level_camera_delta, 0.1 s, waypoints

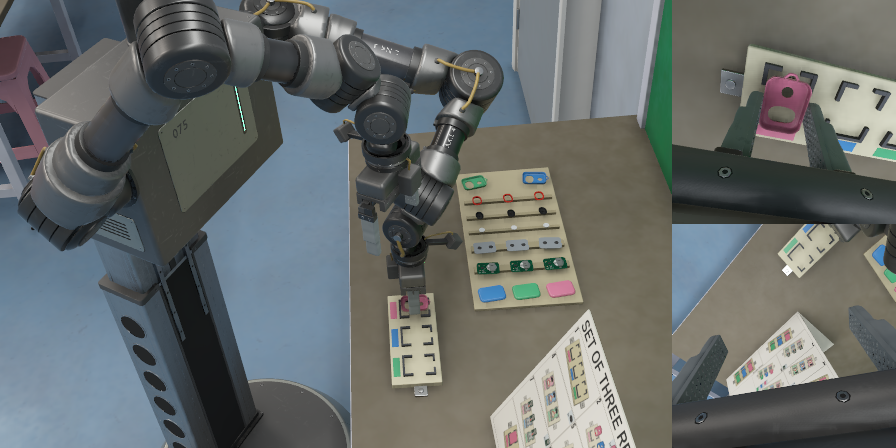R -15 928 995, 0 100 0, 52 0 85, 110. L 8 1309 1177, 0 100 0, 0 0 -100, 38. Camera 1349, -7 68 73, 99 11 0

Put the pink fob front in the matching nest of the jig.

R500500500 L500510500500500500499
